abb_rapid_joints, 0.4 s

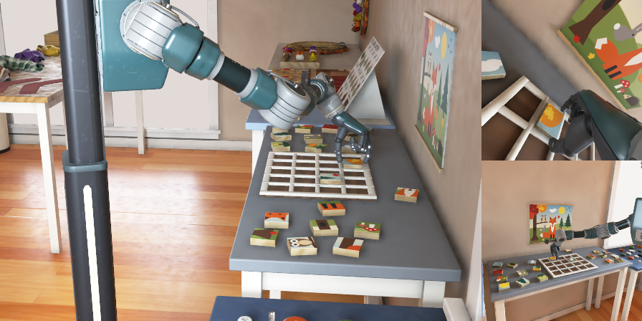R joints 58 3 -73 62 18 -87 77, 640 43 36, -6 -13 -99, 93 -37 -1, 37, tips 15 11 124, 15 82 126, 6 43 73, -10 41 63, -22 40 57. Torso joints 733. Base. Camera -129 -1526 589, 26 92 -31, 96 -27 0
MoveAbsJ [58.4,2.6,-73.2,62.3,18.0,-86.8,76.9], vmax, fine, tool0;
g_MoveTo 37.3;
Set_thumb [14.9,10.6,124.3];
Set_index [15.1,82.5,125.5];
Set_middle [6.1,43.2,72.7];
Set_ring [-10.3,41.0,62.7];
Set_little [-21.8,40.1,56.8];
Set_torso [733.1];
Set_base [0.0,0.0,0.0];

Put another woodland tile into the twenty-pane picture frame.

MoveAbsJ [60.5,3.5,-74.0,68.1,20.9,-83.5,69.6], vmax, fine, tool0;
g_MoveTo 40.9;
Set_thumb [14.8,8.6,124.3];
Set_index [15.1,85.5,125.6];
Set_middle [6.1,43.5,74.3];
Set_ring [-10.3,41.0,65.7];
Set_little [-21.1,39.8,58.9];
Set_base [0.0,-0.1,0.0];
